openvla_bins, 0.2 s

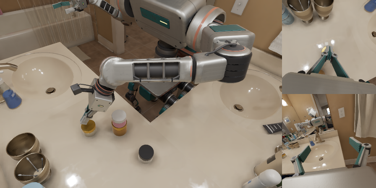R -518 -534 1024, -65 57 -50, -76 -45 47, 144. L -220 102 632, -54 66 53, -23 -71 66, 0. Camera 627, 6 -69 -72

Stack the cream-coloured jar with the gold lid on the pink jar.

128 128 128 128 128 128 255 140 126 128 130 152 122 71
